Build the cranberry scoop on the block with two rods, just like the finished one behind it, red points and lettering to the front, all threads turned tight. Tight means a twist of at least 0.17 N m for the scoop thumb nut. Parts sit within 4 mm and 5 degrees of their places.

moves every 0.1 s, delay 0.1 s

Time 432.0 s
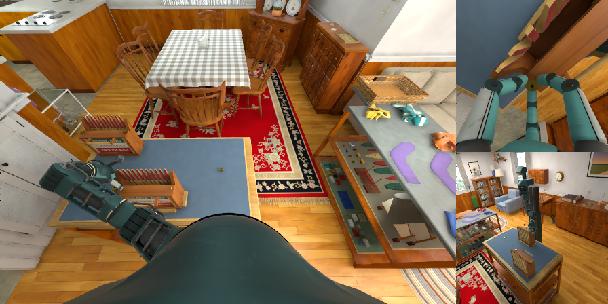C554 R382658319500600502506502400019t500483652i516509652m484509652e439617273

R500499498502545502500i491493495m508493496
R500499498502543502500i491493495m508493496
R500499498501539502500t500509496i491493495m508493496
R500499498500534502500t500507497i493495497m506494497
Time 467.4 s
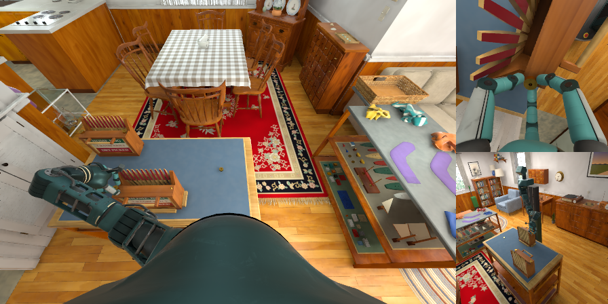C554 R382658318500600505507505400025t500476652i516509652m484509652e442621271

R501500501500455498500t500499501m501500500
R500500501500464498500m504498500
R500500500500473499500
R500500500500490500500m504498500
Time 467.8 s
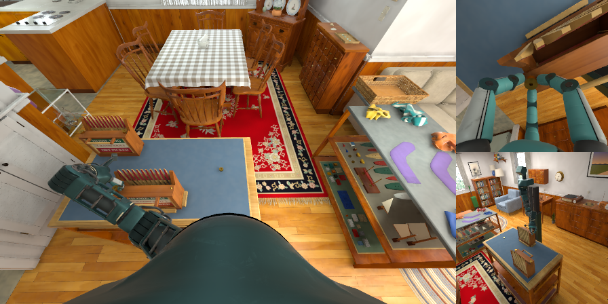C554 R381658318500600506563505423024t500476652i517510653m485508652e447626272

R500500500500509500500t500501500m501500500
R500500500500525501500t500504499i495497498m505497498
R500500500500536502500t500507497i491495496m509495495
R500500501500544503500t500508496i489494494m511494493
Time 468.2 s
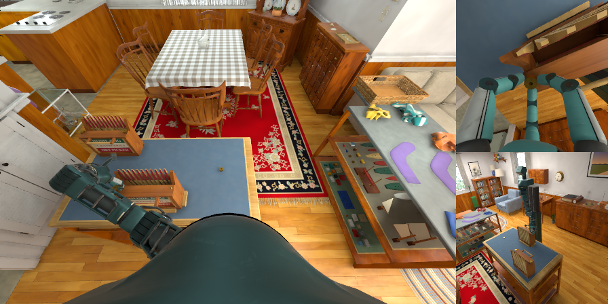C554 R382658318500600506548505412021t500477652i515509652m487508653e445624271

R499500501500550503500t500507497i491495495m510494494
R500499501500553503500i492496496
R500499501500553503500
R501499501500550503500
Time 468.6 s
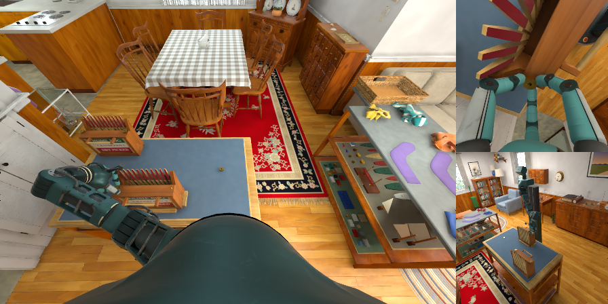C554 R382659318499600505475505403018t500478651i514508651m487507652e436613272

R502499501500545502500
R503499500500536502500t500503499i497498499m504497498
R503499500500527501500t500499500i501500500m501500500
R503499500500510500500t500498500m500500499
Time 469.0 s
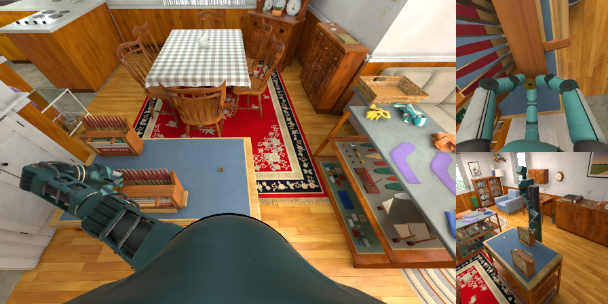C554 R382659318499600506424504435019t500478651i514508651m486508653e429598276

R503499500499492500500t500498500i502501500m500500499
R501500500499475499500
R500501500500463498500t500501500
R500501499500455498500t500503500
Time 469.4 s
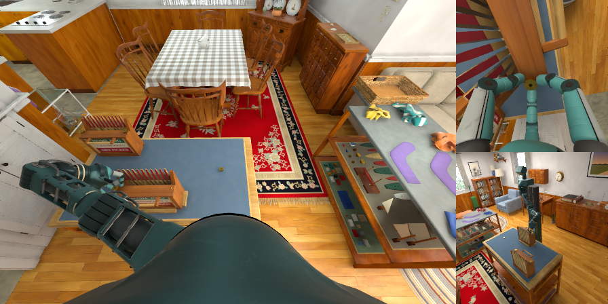C554 R382658318500600506437504422024t500476652i516509652m484509653e432607274

R501500499500450497500m502499499
R501500500500448497500
R501500500500447497500m502499499
R501500500500450497500t500502500m502499499
